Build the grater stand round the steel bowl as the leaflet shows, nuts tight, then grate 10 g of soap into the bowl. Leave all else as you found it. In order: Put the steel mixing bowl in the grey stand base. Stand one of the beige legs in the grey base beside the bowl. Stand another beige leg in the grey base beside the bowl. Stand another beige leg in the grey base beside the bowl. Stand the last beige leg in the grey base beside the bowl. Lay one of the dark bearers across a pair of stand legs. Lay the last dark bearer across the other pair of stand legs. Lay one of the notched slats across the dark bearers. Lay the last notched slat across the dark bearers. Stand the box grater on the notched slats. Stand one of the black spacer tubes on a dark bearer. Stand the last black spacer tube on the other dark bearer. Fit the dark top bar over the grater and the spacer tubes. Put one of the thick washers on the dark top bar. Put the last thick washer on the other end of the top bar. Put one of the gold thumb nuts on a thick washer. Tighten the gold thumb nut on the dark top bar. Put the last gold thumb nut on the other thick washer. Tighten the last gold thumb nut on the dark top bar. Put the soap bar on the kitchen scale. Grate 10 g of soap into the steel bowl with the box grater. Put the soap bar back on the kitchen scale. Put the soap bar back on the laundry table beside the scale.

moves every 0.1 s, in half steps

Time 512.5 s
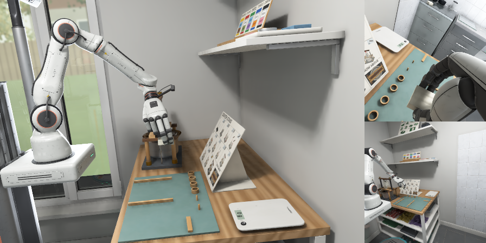C512 R477587551517599500512498401044t521534676i533599678m509599678r485561579l469559572e384464543

R579524424500498500500
R581526423
R580526426499498498500
R579526424
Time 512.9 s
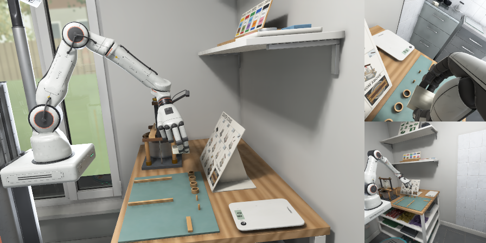C512 R496594533515599502514500401044t521534676i533599678m509599678r485561579l469559572e397469540

R579524424499496498500
R581526423501496497500
R579526424501496497500
R577526425500496496500
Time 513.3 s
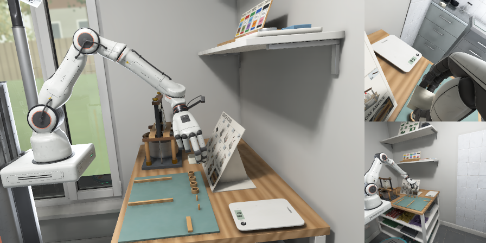C512 R512600517514599504517501402044t521534676i533599678m509599678r485561579l469559572e409476535

R578528422500496496500t502536489
R576528423500496496500
R576530423500496496500
R574530424499496494500
